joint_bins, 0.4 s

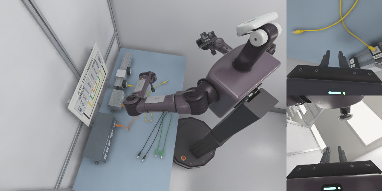R joints -9 27 -5 121 -34 77 -59, 325 -119 1395, -22 51 83, -31 -84 44, 24. L joints 62 46 -99 94 -30 -28 96, 532 149 945, 45 -20 -87, 41 91 0, 27. Torso joints 929. Base. Camera -65 580 2149, 38 -24 -90, -61 -79 -4

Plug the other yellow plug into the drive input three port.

128 128 128 128 128 128 128 56 137 124 115 126 132 159 82 62 128 128 128 128
